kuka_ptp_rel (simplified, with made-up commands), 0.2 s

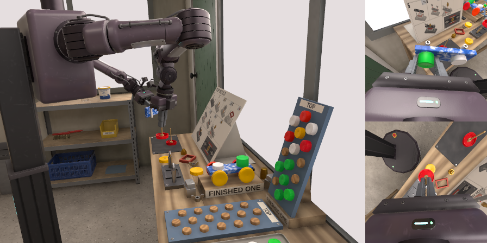R joints 95 40 -106 118 -67 3 60, 383 -82 175, -6 20 -98, 96 30 0, 4. L joints 89 66 -124 83 -10 41 -119, 564 280 160, 33 -75 -57, -92 -40 0, 41. Torso joints 805. Base. Camera -162 -1026 474, 55 80 -26, 82 -58 -5

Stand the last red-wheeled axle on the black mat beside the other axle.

R: PTP_REL {A1 -1.47, A2 -10.52, A3 1.81, A4 -9.50, A5 -0.22, A6 1.28, A7 1.38}
R: GRIP(0.0)
L: PTP_REL {A1 0.04, A2 0.05, A3 -0.01, A4 0.09, A5 -0.03, A6 -0.04, A7 -0.03}
L: GRIP(30.8)
